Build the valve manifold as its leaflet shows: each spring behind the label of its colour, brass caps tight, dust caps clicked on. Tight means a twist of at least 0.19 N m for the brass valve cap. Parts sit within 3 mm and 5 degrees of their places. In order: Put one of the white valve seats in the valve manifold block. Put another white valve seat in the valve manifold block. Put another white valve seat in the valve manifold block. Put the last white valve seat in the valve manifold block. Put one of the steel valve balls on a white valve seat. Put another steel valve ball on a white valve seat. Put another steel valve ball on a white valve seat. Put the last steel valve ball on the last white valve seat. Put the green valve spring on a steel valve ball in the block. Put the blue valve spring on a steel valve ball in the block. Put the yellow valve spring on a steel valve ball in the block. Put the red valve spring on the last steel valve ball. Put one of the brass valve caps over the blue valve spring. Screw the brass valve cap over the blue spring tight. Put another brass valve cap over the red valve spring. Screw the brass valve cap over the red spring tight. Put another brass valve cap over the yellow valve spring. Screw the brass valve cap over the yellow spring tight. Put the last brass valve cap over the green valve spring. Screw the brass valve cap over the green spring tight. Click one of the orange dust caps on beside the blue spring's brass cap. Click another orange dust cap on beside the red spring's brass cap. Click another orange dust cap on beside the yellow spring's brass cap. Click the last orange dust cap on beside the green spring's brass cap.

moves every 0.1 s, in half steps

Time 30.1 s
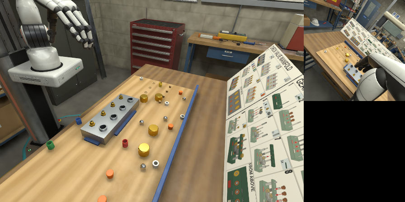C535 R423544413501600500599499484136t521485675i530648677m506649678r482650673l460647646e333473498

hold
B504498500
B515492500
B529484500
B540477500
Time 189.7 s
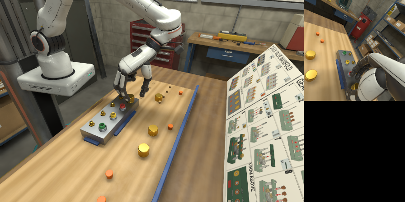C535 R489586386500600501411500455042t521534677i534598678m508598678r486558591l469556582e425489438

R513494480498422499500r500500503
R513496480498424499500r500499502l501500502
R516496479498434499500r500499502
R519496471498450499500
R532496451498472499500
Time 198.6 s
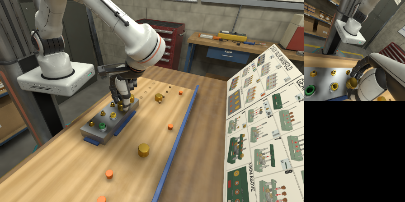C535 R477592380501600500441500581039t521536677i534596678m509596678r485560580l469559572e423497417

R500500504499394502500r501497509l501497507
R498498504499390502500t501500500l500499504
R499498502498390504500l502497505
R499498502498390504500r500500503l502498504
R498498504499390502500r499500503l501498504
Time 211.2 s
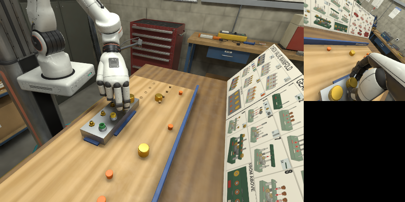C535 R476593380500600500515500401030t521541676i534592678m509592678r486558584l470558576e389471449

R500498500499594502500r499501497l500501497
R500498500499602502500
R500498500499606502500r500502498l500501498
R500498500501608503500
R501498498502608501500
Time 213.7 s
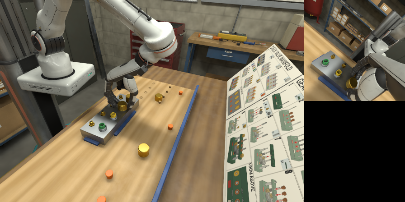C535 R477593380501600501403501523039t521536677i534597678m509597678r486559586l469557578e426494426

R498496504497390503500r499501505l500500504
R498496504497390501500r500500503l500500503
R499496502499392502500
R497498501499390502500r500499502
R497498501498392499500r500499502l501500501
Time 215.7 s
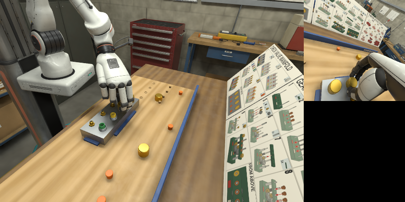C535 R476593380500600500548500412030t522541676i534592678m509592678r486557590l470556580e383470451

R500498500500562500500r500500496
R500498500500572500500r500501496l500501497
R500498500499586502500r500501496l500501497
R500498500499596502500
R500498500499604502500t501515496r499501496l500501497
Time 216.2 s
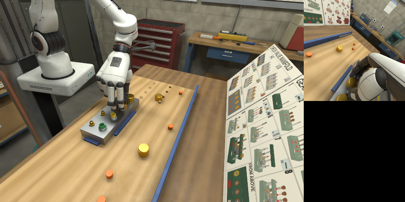C535 R476593380501600500468500405030t522541676i534592678m509592678r486558583l470558575e398474447

R501498498499608502500
R501498498501610503500
R500498500502608501500r500502498l500501499
R500498500502608501500
R498498499502608501500
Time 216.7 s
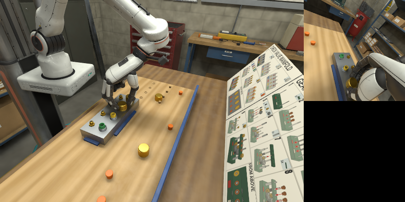C535 R477593380500600499402500478030t521541676i534592678m509592678r486560580l469560573e421486435

R498498499502610501500t503515496r499502499
R498498499501610498500
R498498499501610498500
R498498499501608498500
R498498499502608496500
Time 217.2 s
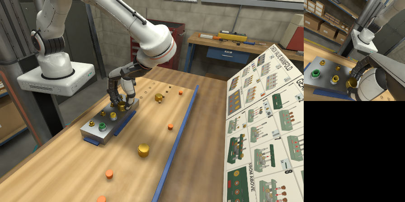C535 R477593380498600499430500572030t522541676i534592678m509592678r485561579l469560572e426497420

R498498499502598496500t502510498i499495499m500496499
R498496499502558496500t500502500i500499500m500499500
R498496499502520496500t500499500i500501500m500501500
R497498501500504496500t500499500i500501500m500501500
R497498501500502496500t500498500i500502500m500502500
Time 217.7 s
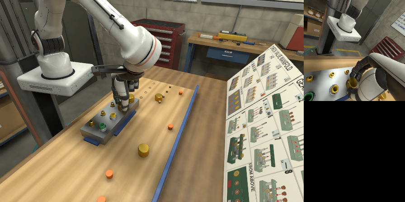C535 R477593380499600500461500592033t521539677i534594678m509594678r485561579l469560572e421496415

R499498502501500498500t500498500i500502500m500502500
R499498502500484500500t500497500i500503500m500503500
R499498502500444500500t500498500r500499502l500499502
R499498502500408500500l500500504
R500500504499392502500r500497508l500498505
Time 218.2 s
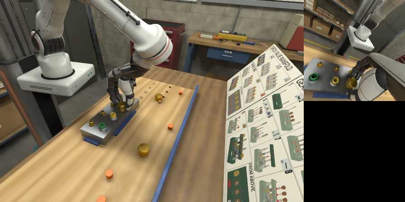C535 R477593380501600500423501564039t521536676i534597678m509597678r485560582l468559575e425497418

R498500504499392502500r500498505l502497508
R498498504498392504500r501496506
R499498502498390504500r501498505l501499503
R499496502498390504500l500500503
R497496503499390502500r500500503
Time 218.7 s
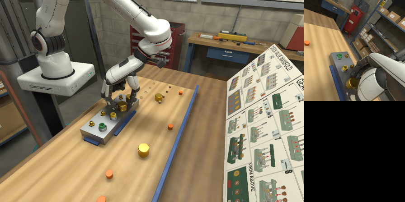C535 R477594380500600501403501478039t521536677i534597678m509597678r487556590l469556582e422488433

R497496503499390502500r499501502
R498498504497390501500r499501502l501499501
R499498502498392499500r500501502
R497496503500392500500
R497496503499396497500
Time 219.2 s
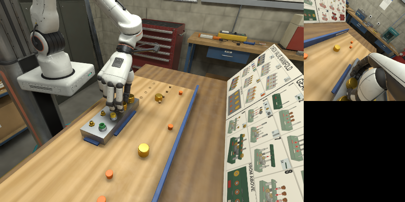C535 R476594380499600501478501403039t521536677i534597678m509597678r486557593l470555585e401475445

R497496503499402497500
R497498503499414497500
R497498503499424497500
R497498501501432498500t500502500i500496500m500497500
R496496498502456496500t500505500i500494500m500494500
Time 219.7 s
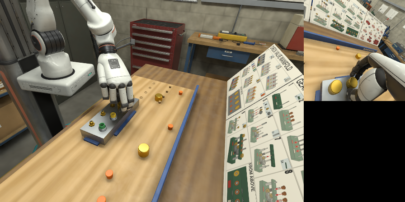C535 R476594380498600500549501413037t521537677i534595678m509595678r486557594l470555585e385471450

R498496499500482496500i500494500
Rt500504500i499498500m500498500
Ri499497499m500498499
Rt501508498i499494498m499495498r499501497l500501497
Rt502513497i499491498m499492497r500500496l501500496
R498498499500502500500t502517495i499490497m499491496r500500496l501501496
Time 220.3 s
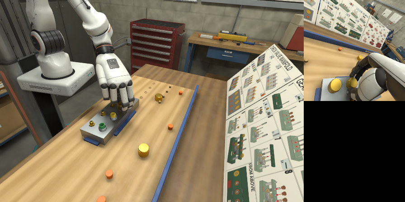C535 R476594380500600500552500415031t521540677i534592678m509592678r486557591l470556582e383470451

R497498501500524500500t502523493i498488496m500489495r500500496l501501496
R499498502500550500500i498488496m500489496r500500496l501501496
R500498500500564500500t502524493i497486496m500488496r500501496
R500498500499578502500r500501496l500501497
R500498500499590502500r499501496l500501497
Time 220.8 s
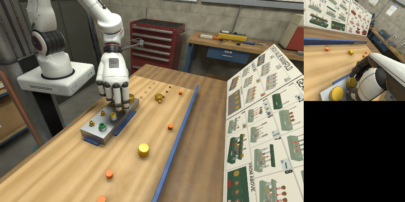C535 R476594380500600500509500400029t521541676i534591678m509591678r486558585l470557577e390472449

R500498500499598502500i498486496r499501496l500501497
R500498500499602502500
R500498500499604502500r500502498l500501498
R500498500501602503500
R500498500502602501500
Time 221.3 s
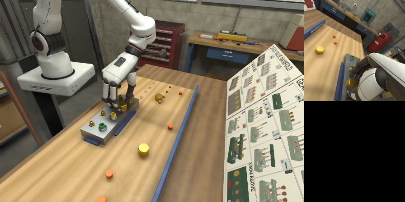C535 R476594380500600499424500435029t520541676i535591678m509591678r486559581l469559573e414481440

R500498500502602501500r499502499
R498498499500602500500
R498498499500602500500
R498496499501602498500
R498496499501604498500
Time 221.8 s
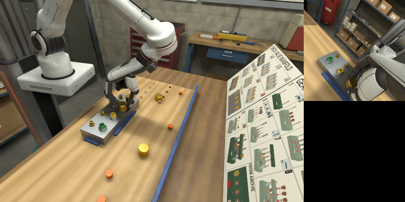C535 R477594380499600499403500524029t520541676i535591678m509591678r485561580l469559573e426494426

R498496499501602498500
R500496500502602496500t506524492
R499496502502574496500
R499496502503530497500t510524493m499486495
hold
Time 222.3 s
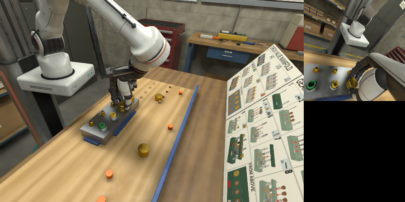C535 R477594380498600500441499581028t515542676i535589678m509592678r485561580l469559573e424498416

Rt512524494
Rt511522495i497489497m500488496
R501496503499494497500t505510498i498495499m500494498
R501496503499486497500t500500499i500501500m500501500
R501496503501482498500t499499500
